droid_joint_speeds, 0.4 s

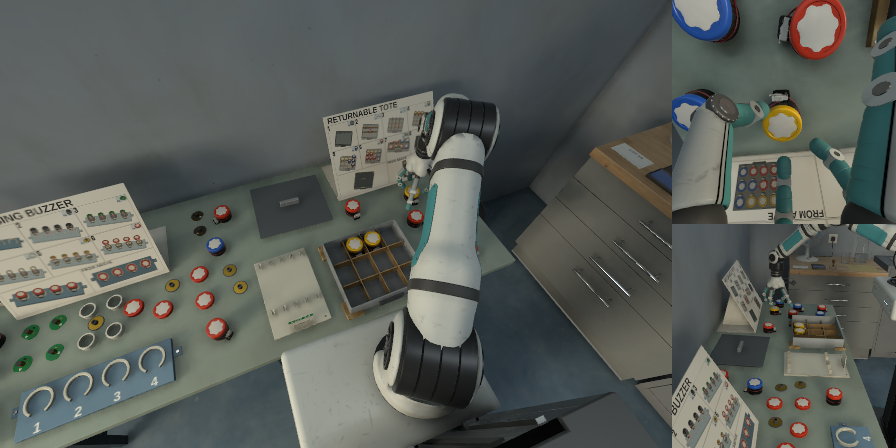R joints 32 60 70 0 50 -64, 622 -348 874, 0 0 -100, 84 54 0, 62, tips 0 -39 147, 112 -36 130, 23 32 147, -23 32 147, -109 -35 133. Torso joints 752. Base. Camera 11 161 1688, 54 -19 -82, -33 -95 0

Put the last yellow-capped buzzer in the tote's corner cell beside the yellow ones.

[0.00, 0.10, -0.09, 0.00, -0.01, 0.00, 0.61, 0.000, 0.000, 0.000, 0.000, 0.000, 0.000, 0.000, 0.000, 0.000, 0.000, 0.000, 0.000, 0.000, 0.000, 0.000, 0.000, 0.000, 0.000, 0.000]
